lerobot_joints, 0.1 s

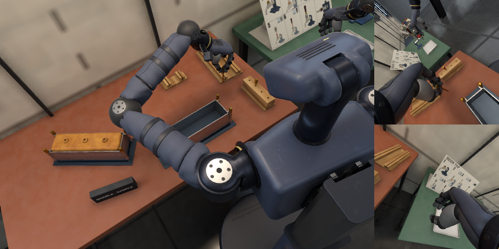R joints 93 91 -72 121 -98 76 -148, 445 -400 212, 0 0 -100, 100 0 0, 21, tips 15 29 124, 21 65 125, 4 65 125, -13 65 122, -27 67 109. L joints 95 33 -78 98 111 -70 -24, 480 15 215, 1 -1 -100, 0 100 -1, 3, tips 15 -36 124, 23 -52 126, 6 -56 125, -10 -42 56, -22 -41 52. Torso joints 680. Base. Camera -178 318 946, 55 -10 -83, -37 -92 -13
{"right_j1.pos": 93.0, "right_j2.pos": 91.1, "right_j3.pos": -71.7, "right_j4.pos": 121.5, "right_j5.pos": -97.6, "right_j6.pos": 76.4, "right_j7.pos": -148.5, "right_grip.pos": 22, "right_thumb_x.pos": 15.1, "right_thumb_y.pos": 29.2, "right_thumb_z.pos": 124.0, "right_index_x.pos": 21.1, "right_index_y.pos": 65.2, "right_index_z.pos": 125.0, "right_middle_x.pos": 4.2, "right_middle_y.pos": 64.9, "right_middle_z.pos": 124.8, "right_ring_x.pos": -13.0, "right_ring_y.pos": 64.8, "right_ring_z.pos": 121.6, "right_little_x.pos": -27.5, "right_little_y.pos": 67.3, "right_little_z.pos": 109.4, "left_j1.pos": 95.0, "left_j2.pos": 32.9, "left_j3.pos": -77.5, "left_j4.pos": 98.2, "left_j5.pos": 111.2, "left_j6.pos": -69.9, "left_j7.pos": -24.4, "left_grip.pos": 3, "left_thumb_x.pos": 15.2, "left_thumb_y.pos": -36.1, "left_thumb_z.pos": 123.8, "left_index_x.pos": 23.4, "left_index_y.pos": -52.1, "left_index_z.pos": 125.8, "left_middle_x.pos": 6.1, "left_middle_y.pos": -55.6, "left_middle_z.pos": 125.5, "left_ring_x.pos": -10.3, "left_ring_y.pos": -41.7, "left_ring_z.pos": 56.3, "left_little_x.pos": -21.8, "left_little_y.pos": -41.3, "left_little_z.pos": 51.6, "t1.pos": 680.2, "forward.pos": 0.0, "left.pos": 0.0, "turn_left.pos": 0.0}

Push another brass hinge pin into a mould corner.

{"right_j1.pos": 93.0, "right_j2.pos": 91.1, "right_j3.pos": -71.8, "right_j4.pos": 121.6, "right_j5.pos": -97.7, "right_j6.pos": 76.3, "right_j7.pos": -148.4, "right_grip.pos": 22, "right_thumb_x.pos": 15.1, "right_thumb_y.pos": 29.0, "right_thumb_z.pos": 124.0, "right_index_x.pos": 21.2, "right_index_y.pos": 65.3, "right_index_z.pos": 125.0, "right_middle_x.pos": 4.2, "right_middle_y.pos": 64.9, "right_middle_z.pos": 124.7, "right_ring_x.pos": -13.0, "right_ring_y.pos": 64.5, "right_ring_z.pos": 121.2, "right_little_x.pos": -27.5, "right_little_y.pos": 66.7, "right_little_z.pos": 109.2, "left_j1.pos": 93.8, "left_j2.pos": 41.1, "left_j3.pos": -75.9, "left_j4.pos": 102.6, "left_j5.pos": 113.6, "left_j6.pos": -72.3, "left_j7.pos": -27.8, "left_grip.pos": 0, "left_thumb_x.pos": 17.0, "left_thumb_y.pos": -51.0, "left_thumb_z.pos": 118.6, "left_index_x.pos": 21.9, "left_index_y.pos": -44.6, "left_index_z.pos": 122.2, "left_middle_x.pos": 5.6, "left_middle_y.pos": -46.5, "left_middle_z.pos": 121.2, "left_ring_x.pos": -10.3, "left_ring_y.pos": -43.7, "left_ring_z.pos": 55.4, "left_little_x.pos": -21.7, "left_little_y.pos": -42.3, "left_little_z.pos": 50.6, "t1.pos": 680.8, "forward.pos": 0.0, "left.pos": 0.0, "turn_left.pos": 0.0}
